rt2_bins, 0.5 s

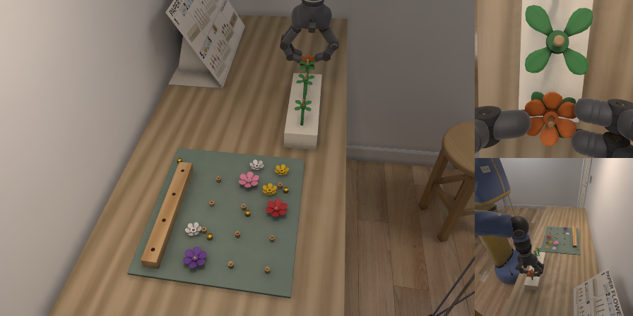R 687 -488 133, 2 1 -100, 97 23 2, 36, tips 0 -32 159, 15 27 160, -15 27 160. Base. Camera 427 575 817, 31 -63 -71, -92 -38 -6

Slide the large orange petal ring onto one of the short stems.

0 128 128 128 128 128 128 170 128 120 134 128 138 133 128 138 134 128 128 128
